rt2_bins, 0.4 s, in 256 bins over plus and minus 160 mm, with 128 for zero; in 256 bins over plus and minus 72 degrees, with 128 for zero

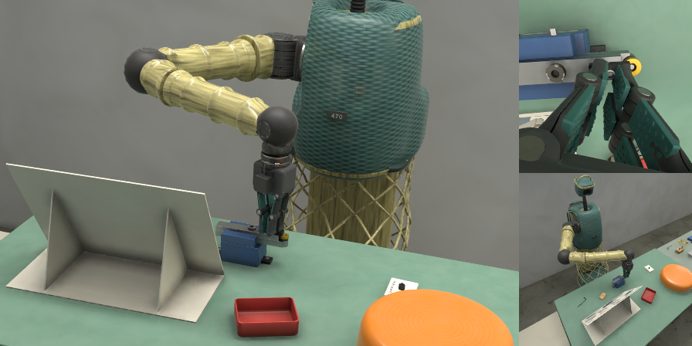R 787 3 104, 0 0 -100, 32 95 -1, 9. Camera 2304 463 902, -87 -28 -39, -33 94 4

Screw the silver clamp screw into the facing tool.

0 122 121 128 128 128 51 255
